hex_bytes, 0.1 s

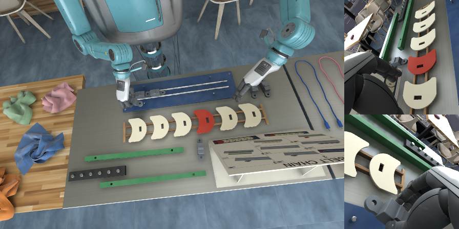R -252 656 337, -1 100 8, -29 7 -95, 23, tips 15 27 124, 21 64 125, 4 65 125. L 231 582 330, 0 100 0, 74 0 67, 96, tips 15 12 123, 21 -106 124, 4 -106 125. Base. Camera 736, -9 93 37, 100 10 0

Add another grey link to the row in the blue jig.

91A73D80A8277F6749EBE800800800800800800800800800800800800800800800000800800800800800800800800800800800800
